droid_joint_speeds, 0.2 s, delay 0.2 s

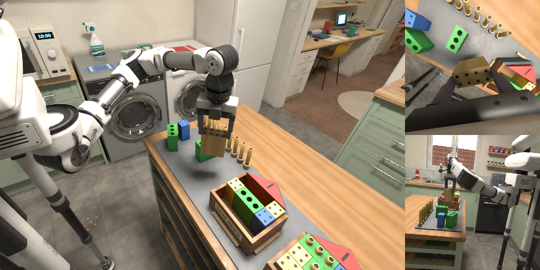R joints -38 107 68 108 66 104 59, 638 -146 208, 0 0 -100, 70 -72 0, 78. Torso joints 608. Base. Camera 316 -536 606, 45 63 -63, 83 -55 4

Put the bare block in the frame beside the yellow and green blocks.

[0.67, 0.01, 0.08, -0.19, 0.09, 0.03, 0.69, 0.38, 0.000, 0.000, 0.000, 0.00]
